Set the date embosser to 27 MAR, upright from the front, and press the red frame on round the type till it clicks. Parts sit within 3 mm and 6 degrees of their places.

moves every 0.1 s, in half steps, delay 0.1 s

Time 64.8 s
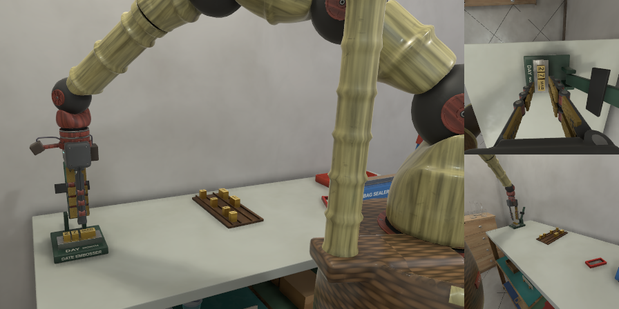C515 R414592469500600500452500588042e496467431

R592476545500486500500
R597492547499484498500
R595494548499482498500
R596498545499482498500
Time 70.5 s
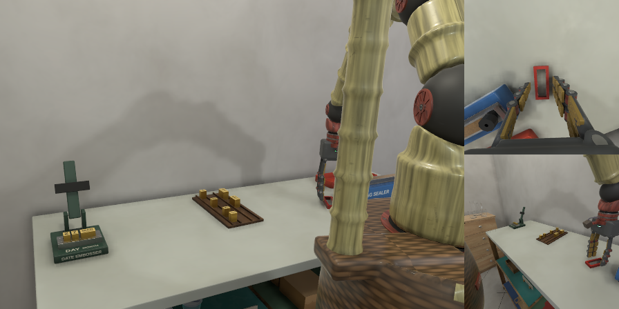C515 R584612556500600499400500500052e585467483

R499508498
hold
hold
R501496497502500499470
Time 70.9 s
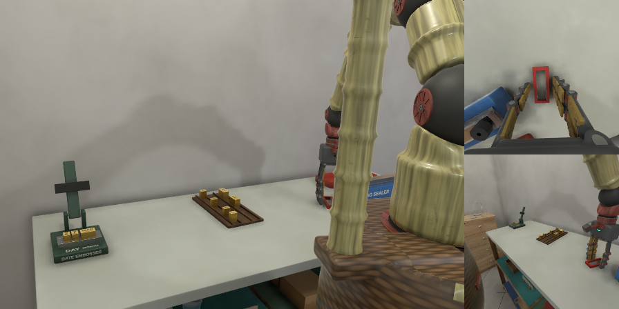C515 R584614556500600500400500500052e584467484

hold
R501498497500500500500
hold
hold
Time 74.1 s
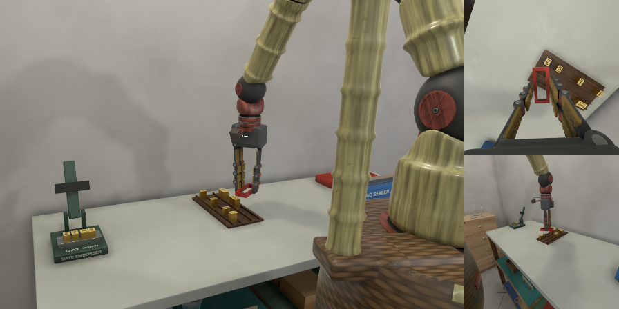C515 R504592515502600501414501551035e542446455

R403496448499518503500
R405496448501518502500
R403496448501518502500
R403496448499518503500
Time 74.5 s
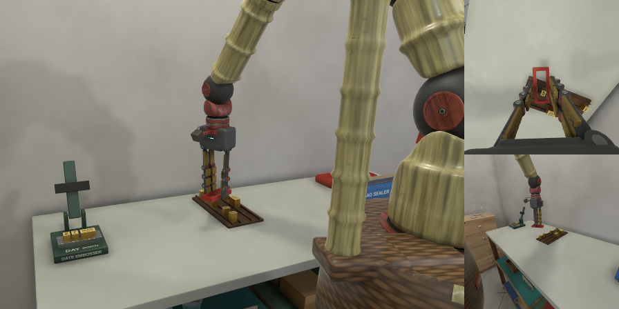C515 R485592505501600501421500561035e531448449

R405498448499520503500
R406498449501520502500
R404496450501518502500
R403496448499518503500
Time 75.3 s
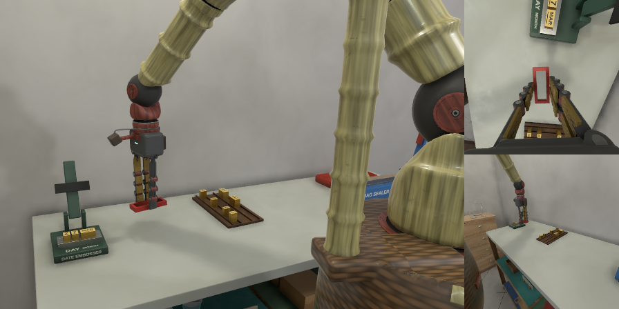C515 R439593482501600501443500582035e509458437

R403496448499518503500
R406498449500516500500
R409500450501512502500
R422510456
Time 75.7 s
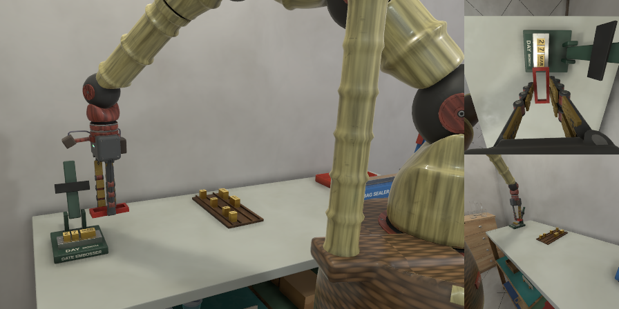C515 R420593472501600500452500588035e497467432

R441518465499502503500
R470526480
R493528494
R503516501
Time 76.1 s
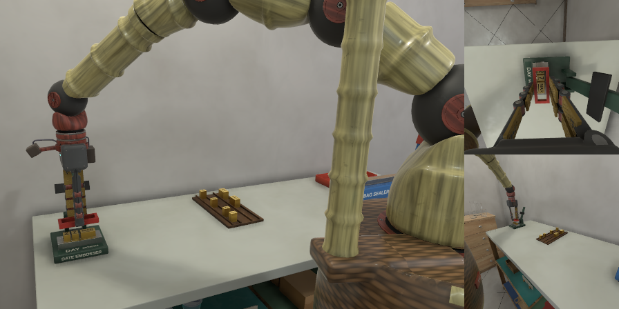C515 R408598466501600500454500589035e492475430

R504502500
hold
hold
hold
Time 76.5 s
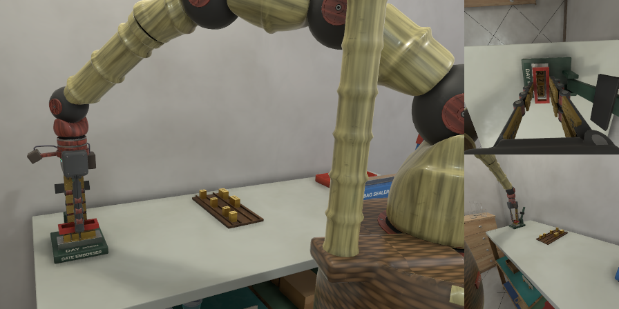C515 R409600466500600500454500589035e492476430

hold
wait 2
R504496498
R506496499
hold
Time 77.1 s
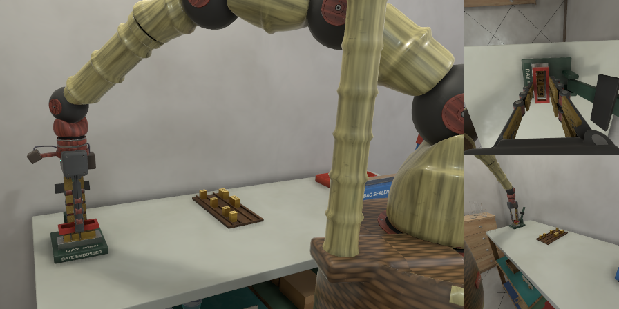C515 R409600466500600500454500589035e492476430

hold
hold
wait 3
R503496497
R502496495500502500500
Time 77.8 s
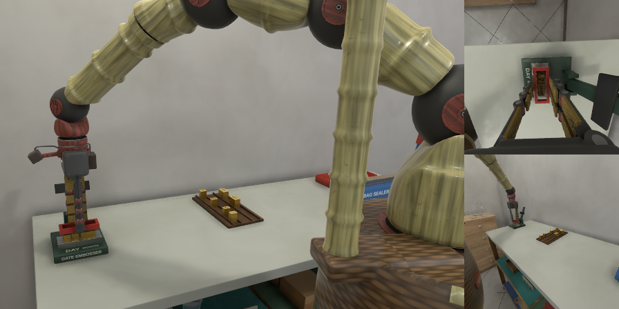C515 R409600466500600500454500589035e492475430

R501500493
R502502495
R504506498
R504506498
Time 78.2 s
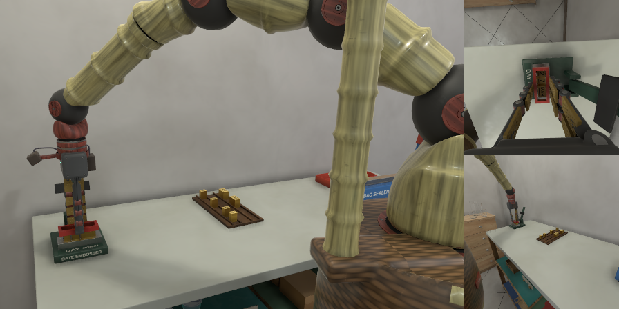C515 R409601466500600500454500589035e492476430

R504506498
R504506498
R504506498
R504506498
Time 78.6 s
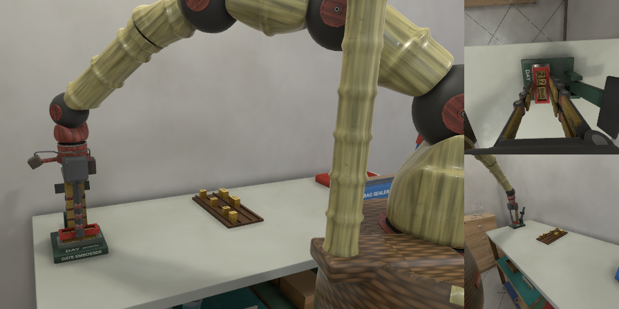C515 R409604466500600500454500589035e491478430

R503504497
hold
hold
R502496499
hold
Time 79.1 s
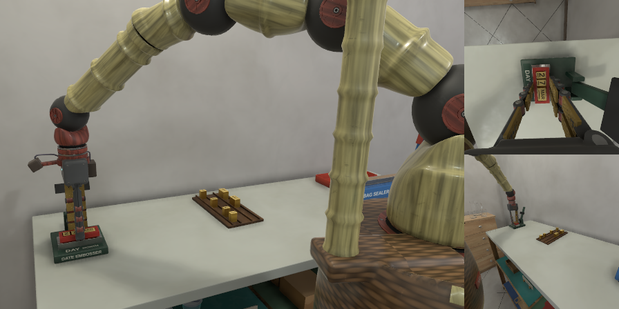C515 R409605466500600500454500589035e491478431

R502498499
R504502498
R504506498
R504510498
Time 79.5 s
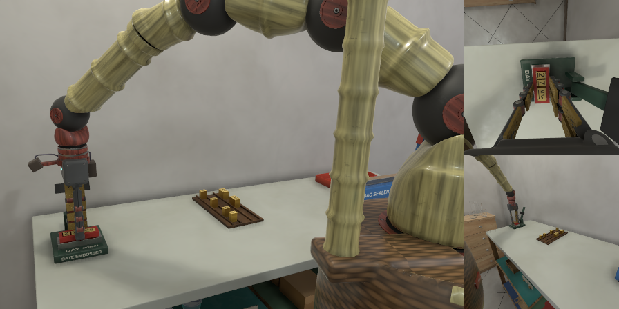C515 R409605466499600500454500589035e491479431

R504514498
R504518498
R504522498
R504526498
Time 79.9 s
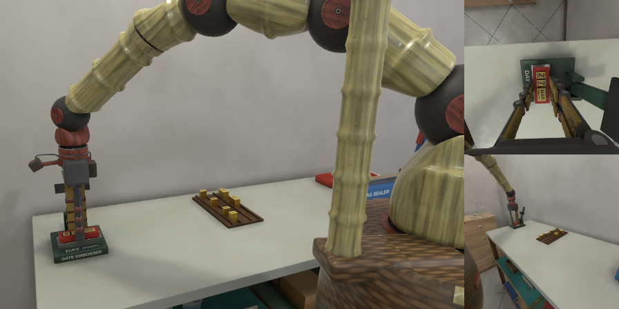C515 R409605466499600500454500589035e491480431

R504530498
R504534498
R504536498
hold
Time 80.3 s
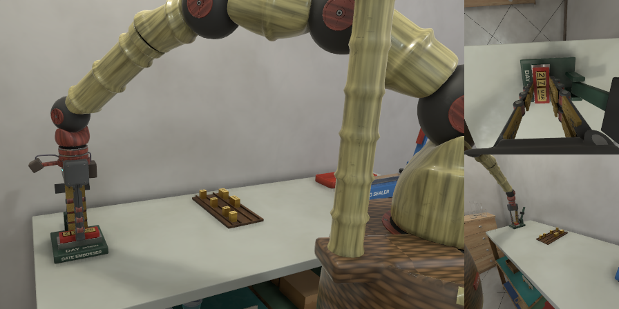C515 R409605466500600500454500589035e490481431

hold
R504526498
R504518498
R504510498
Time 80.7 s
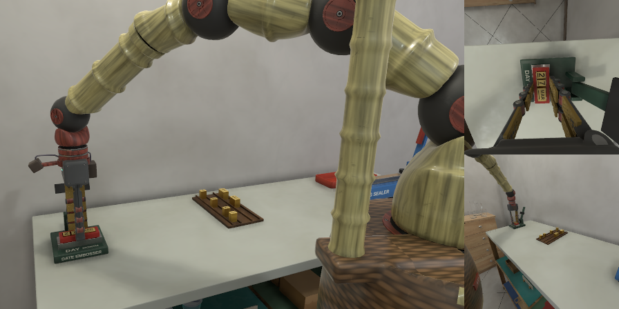C515 R409605466500600500454500589035e490481431

R502504499
R502500499
R501496497
R501494497
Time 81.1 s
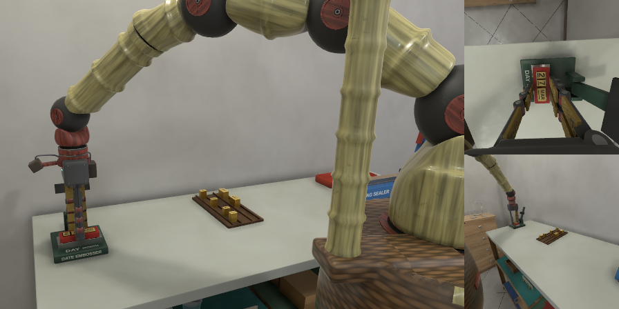C515 R409605466500600500454500589035e491479431

hold
hold
hold
hold
R504494498
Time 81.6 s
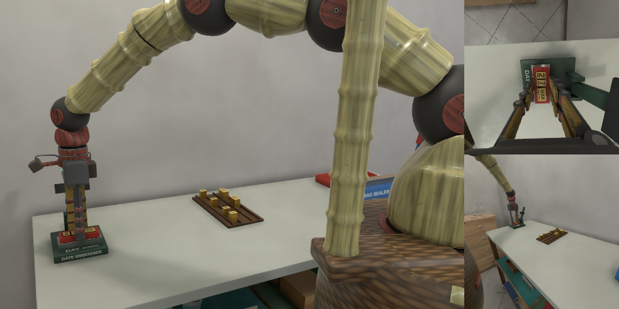C515 R409605466500600500454500589035e491479431

R504494498500500500500
hold
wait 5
R504494498500500500513
hold
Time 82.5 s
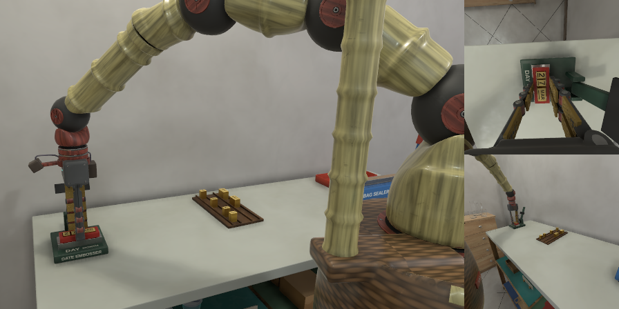C515 R409605466500600500454500589035e491478431

R502492499502500499500
hold
hold
R503498497
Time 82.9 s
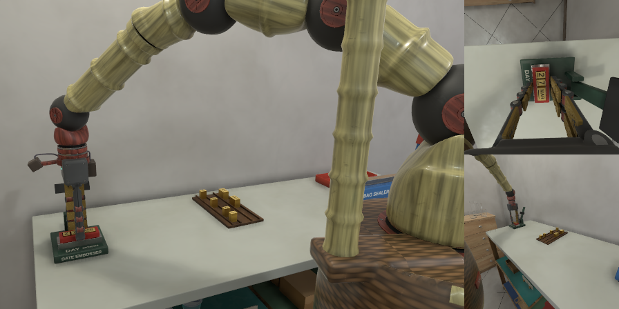C515 R409605466500600500454500589048e491478430

hold
hold
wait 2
R504488498
R504480498
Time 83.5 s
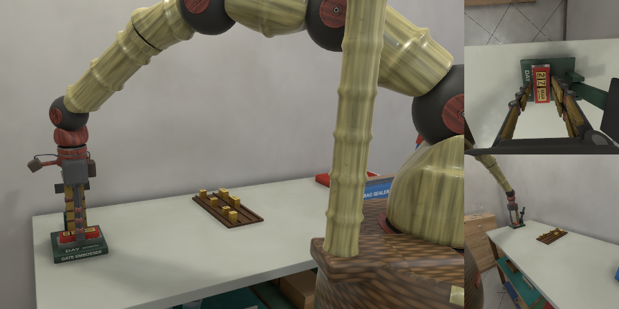C515 R409605466500600500454500589048e491478430

R502464499
R504450498498500501540
R507432495498500501540
R513420490500500500540
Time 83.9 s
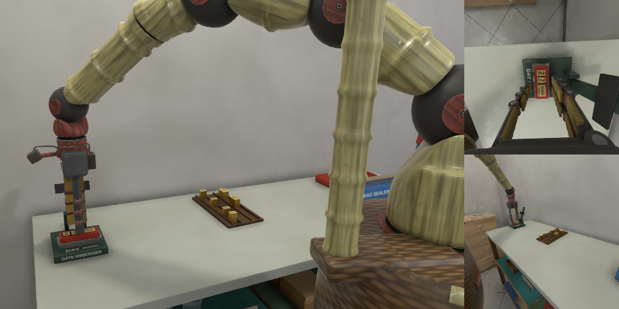C515 R409595466500600500454500589048e494471429

R525416476500500500540
R540420461499500498540
R554442448499500498540
R560466443500500500535
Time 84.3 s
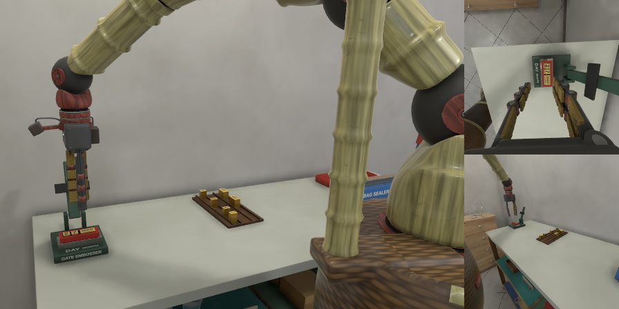C515 R415580460499600500454500589059e502455424

R557486445
R548494455499500498500
R536498467
R525498476
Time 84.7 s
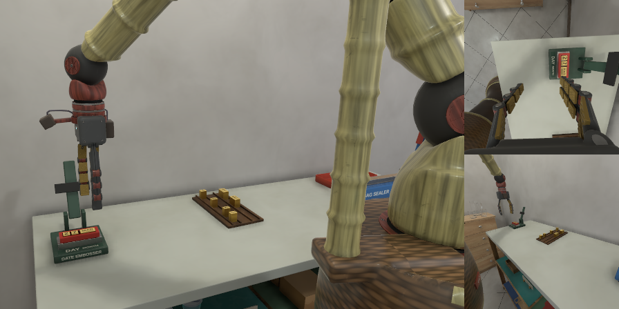C515 R427578449499600500454500589090e508447419

R516496487
R507494495
hold
hold
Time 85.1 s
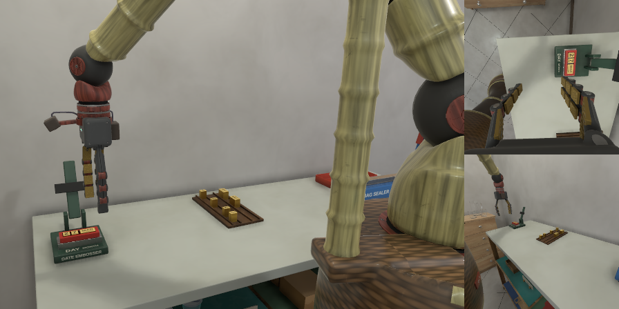C515 R429578447500600500454500589090e509446418

R503496497
hold
R503496497
hold
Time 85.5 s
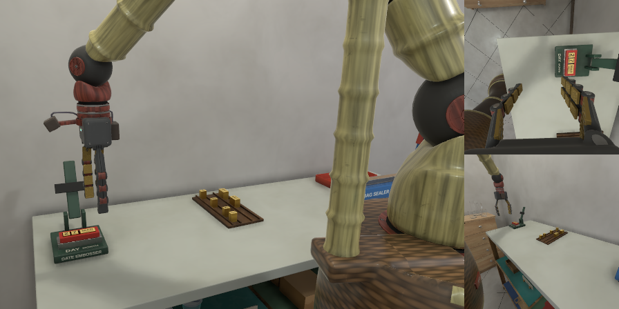C515 R429578447500600500454500589090e509446418

hold
hold
R503496497
hold
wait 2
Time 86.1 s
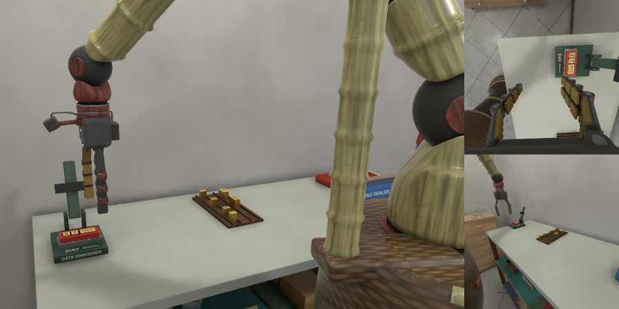C515 R429578446500600500454500589090e509446417

hold
hold
hold
hold
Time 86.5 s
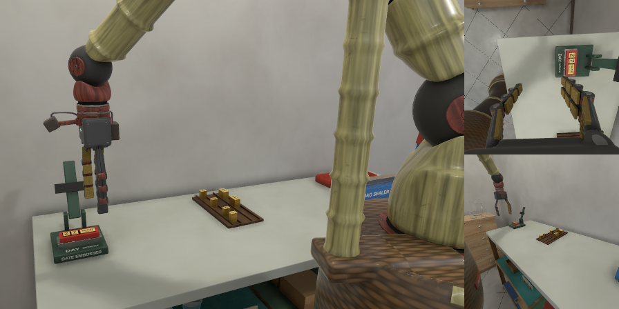C515 R429578446500600500454500589090e509446418

hold
hold
hold
hold
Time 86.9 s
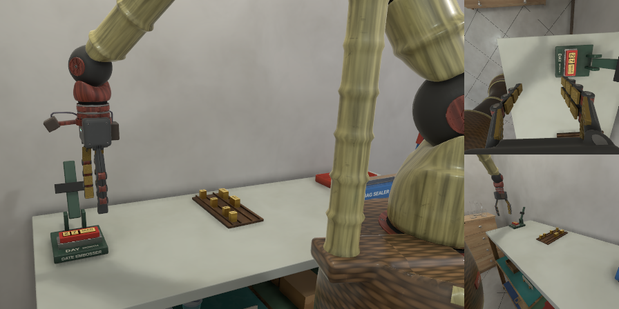C515 R429578446500600500454500589090e509446418

done
